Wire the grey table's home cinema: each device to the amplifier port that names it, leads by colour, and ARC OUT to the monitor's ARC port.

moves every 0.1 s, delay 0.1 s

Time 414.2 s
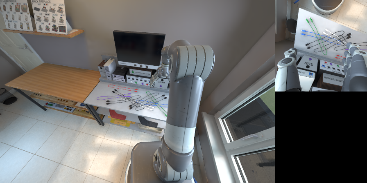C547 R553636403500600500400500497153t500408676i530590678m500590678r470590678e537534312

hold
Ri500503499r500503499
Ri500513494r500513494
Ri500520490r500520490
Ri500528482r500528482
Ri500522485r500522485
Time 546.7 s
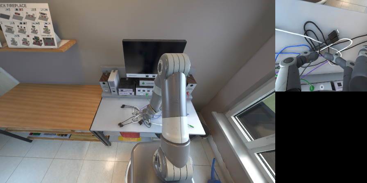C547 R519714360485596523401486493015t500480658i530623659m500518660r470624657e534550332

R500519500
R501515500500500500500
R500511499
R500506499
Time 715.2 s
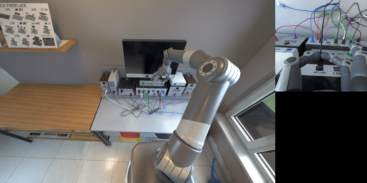C547 R560645422501600510400500503000t500488658i530595676m500508661r470595676e573549321

hold
hold
hold
hold
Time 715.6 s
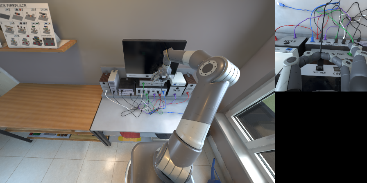C547 R560645422501599510400500503000t500488658i530595676m500508661r470595676e573549321

hold
R502502506500499498500
R503505512500498495500
R503506512500498496500
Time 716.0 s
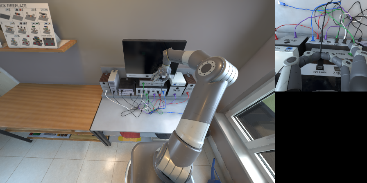C547 R561646424504599510400504502000t500488658i530595676m500508661r470595676e572551323

R501504508500499498500
R501503505
R500503505
R500501506
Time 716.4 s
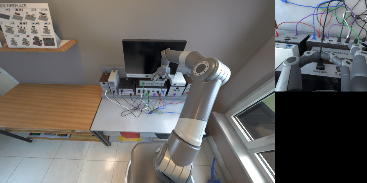C547 R561648427506599510400505501000t500488658i530595676m500508661r470595676e571553326

R501499507
hold
Rt500511494i500501500m500483489r500501500
Rt500508495i500504498m500486492r500504499
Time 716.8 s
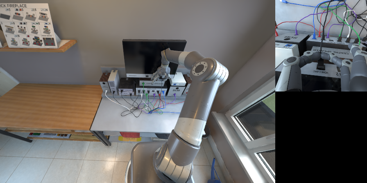C546 R561648428506599510400505501000t500488658i530595676m500508661r470595676e571554327

Rt500507496i500508497m500489493r500507497
R499498505t500504498i500510495m500493496r500509495
R498496506i500511494r500511494
R497493506i500509494r500510494
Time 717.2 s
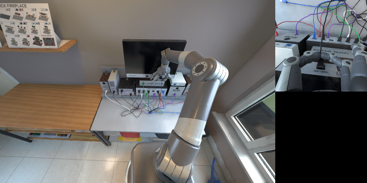C546 R561648428506599510400505501000t500487659i530605671m500508661r470604671e571554327

R497492508t500505497m500492495
R497492510i500502499r500502499
R497495514t500506496i500498501m500491494r500498501
R497497517t500507496i500495503m500490494r500495503
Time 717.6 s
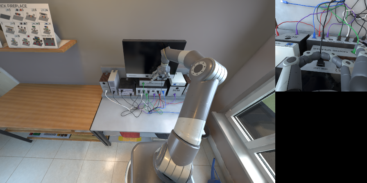C546 R560646430505599510400505502000t500487659i530610668m500509662r470610668e570554329

R498499517i500493504m500489493r500494504
R499500520t500508496i500493504m500488493r500493504
Rt500508495i500492504m500487492r500492504
R499500520i500493504
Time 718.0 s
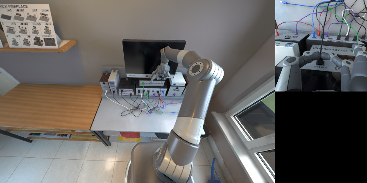C546 R560645431505599509400505503000t500487659i530602673m500509662r470602673e569555331

Ri500494503m500488492r500494503
Ri500496502r500495502
R500499521i500497501
R499499523i500498501m500488493r500497502
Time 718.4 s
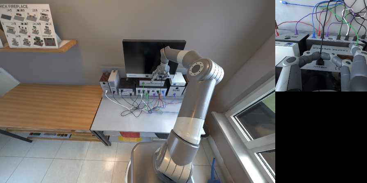C546 R560645431505599509400505504000t500486659i530596675m500509661r470597675e569555331

R500504505500500500500
hold
R500503506498499500500
hold
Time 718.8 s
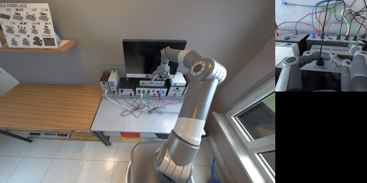C546 R560646430505599510400505504000t500487658i530595676m500509661r470596676e569554329

hold
Rt500508496r500499500
Rt500506497i500503498m500490494r500502499
R500503507t500501498i500515492m500498496r500510494
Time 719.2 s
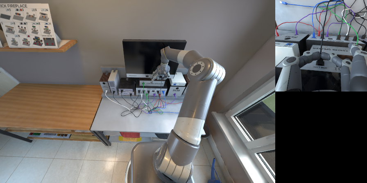C546 R560646430505599509400505504000t500487658i530595676m500509661r470597676e569554329

Rt500496499i500517490m500506498r500523485
Rt500494500i500522486m500508499r500518489
Rt500493501i500519486m500509501r500515490
Rt500493502m500506501r500511491
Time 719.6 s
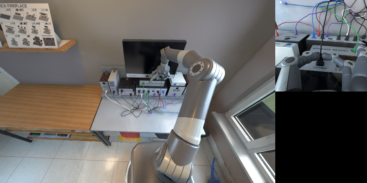C546 R560646430506599509400505504008t500484656i530618662m500515660r470616664e569554329

Rt500494502m500502500r500511491
Rt500495503i500502498r500511490
Rr500509492
Rt500496503r500507493
